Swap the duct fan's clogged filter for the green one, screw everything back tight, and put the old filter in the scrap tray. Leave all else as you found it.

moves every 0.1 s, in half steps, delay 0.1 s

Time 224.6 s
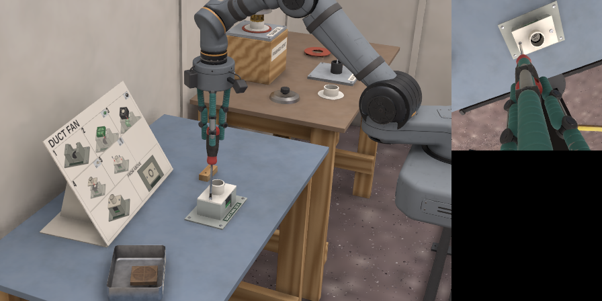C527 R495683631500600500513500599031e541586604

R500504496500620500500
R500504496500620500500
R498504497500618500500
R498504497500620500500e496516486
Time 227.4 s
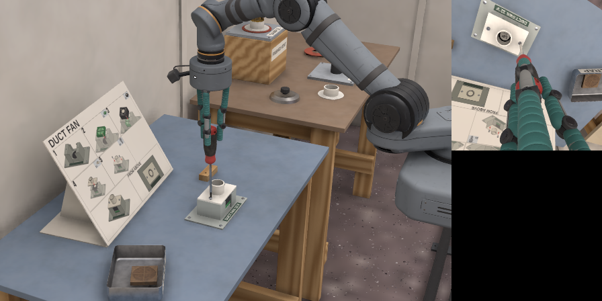C527 R494683630500600500584500446031e541591599

R504498500500384500500
R505498501500384500500
R505500504500384500500
R504500502499386498500
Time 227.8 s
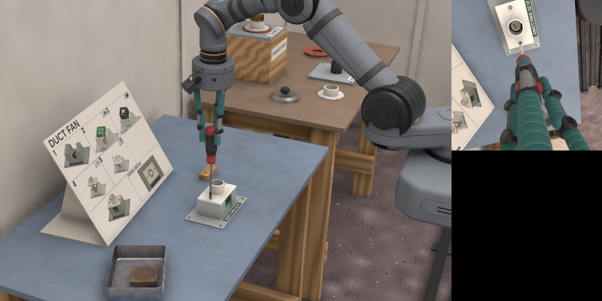C527 R495683630500600500598500519031e541588600

R502500503499384498500
R502500503499384498500
R500500504500384500500
R500498504500384500500e501498506
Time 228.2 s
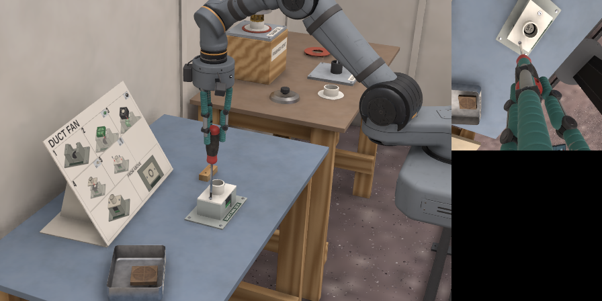C527 R495683631500600500549500587031e542586603

R499498505500384500500
R498500504500384500500
R498500504502386499500
R498500504502384499500
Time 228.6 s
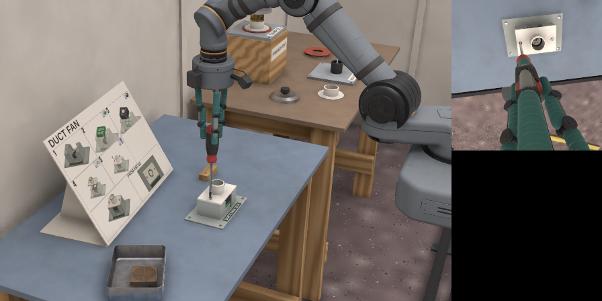C527 R495683632500600500465500594031e542585605

R497500502499384498500
R496500500499392498500
R497506502500432500500
R500512500501484502500
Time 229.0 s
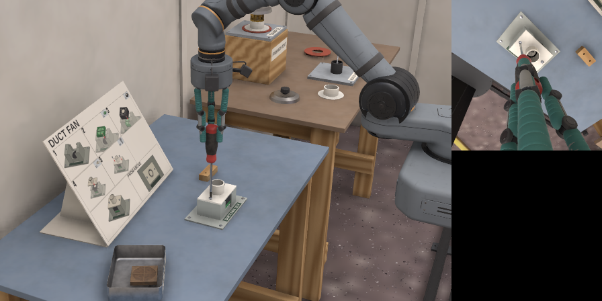C527 R494683632501600500409500540031e542585607

R502508499500546500500
R503506498500592500500
R503506498500614500500
R505506497498620501500
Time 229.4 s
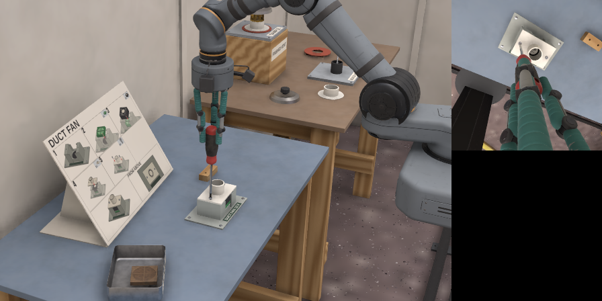C527 R494684632500600500432500573031e542585607

R503506498498620501500
R502506496498620501500e497510483
R501506495500620500500
R500504493500618500500
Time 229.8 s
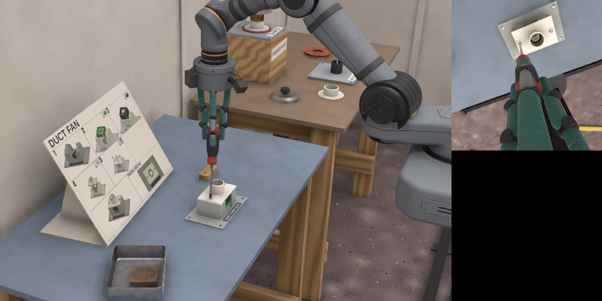C527 R495684632500600500513500599031e542586604

R500504496500618500500
R498504497498620501500
R498504497498620501500
R497504495500618500500
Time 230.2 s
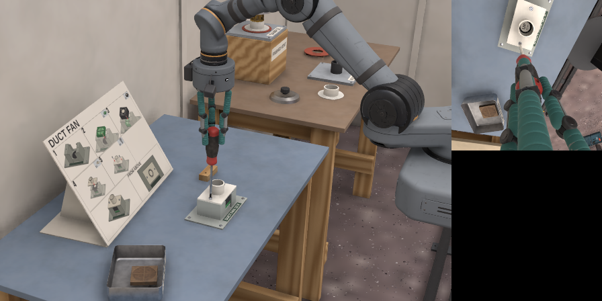C527 R495684631500600500585500553031e541587602

R495504496500618500500
R496504498500620500500
R497504499499620503500
R496504500499620503500
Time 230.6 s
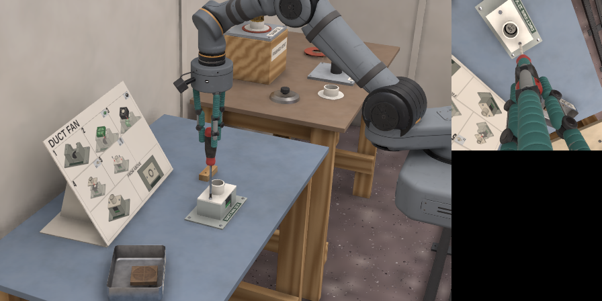C527 R494684630500600500595500470031e540590600

R494504501500620500500
R494504501500620500500
R498504504500620500500e498524492
R498504504501618502500
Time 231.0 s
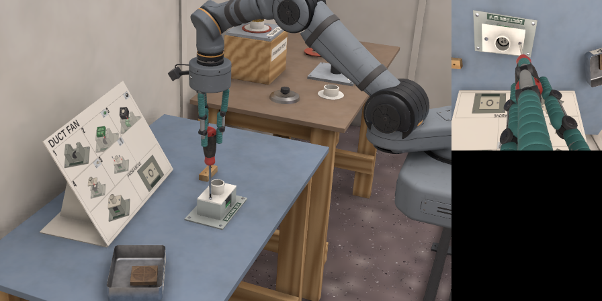C527 R493684630500600500537500407031e540592599

R499504503500620500500
R500504504500610500500
R500504504500570500500
hold
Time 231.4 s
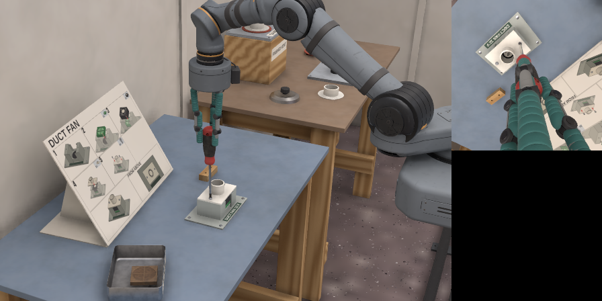C527 R493684631500600500459500409031e540596598

R500504500500506500500
hold
R500504500500500500500
R500498500500494500500
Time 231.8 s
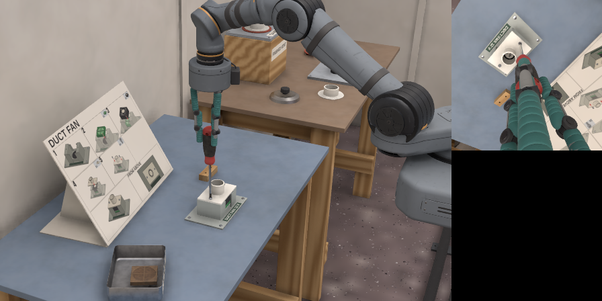C527 R493684631500600500454500411031e539597598

R499494498500482500500
R501492497500446500500
R502496496500406500500
R504498495500388500500
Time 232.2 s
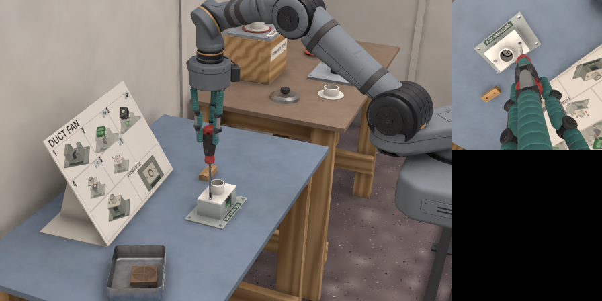C527 R493683631500600500482500402031e540595598

R502498496502386499500
R502500496502386499500
R503500498499384498500
R506500499499384498500
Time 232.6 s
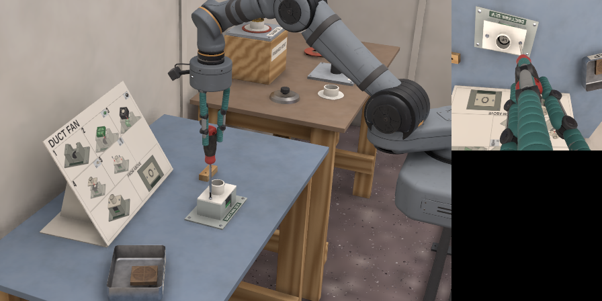C527 R493683630500600501563501422031e540592598

R505498501500386500500
R505498501500384500500
R505498501499384498500
R504500502499384498500
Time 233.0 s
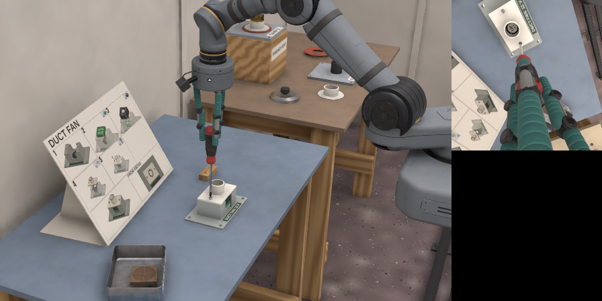C527 R495683630500600501600500498031e541588600

R503500505499386498500e502496508
R503500505500386500500
R502500503500384500500
R500500504499384498500
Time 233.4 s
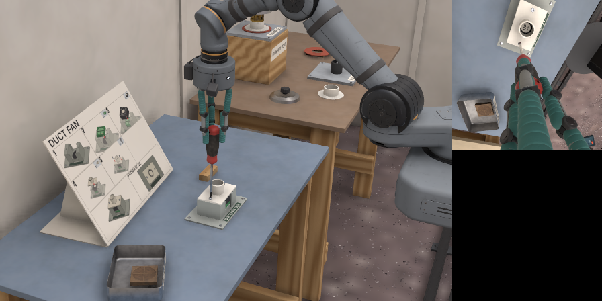C527 R495683631500600500567500574031e542587602

R500500507499384498500
R499500505500384500500
R498498504500384500500
R497498502500384500500
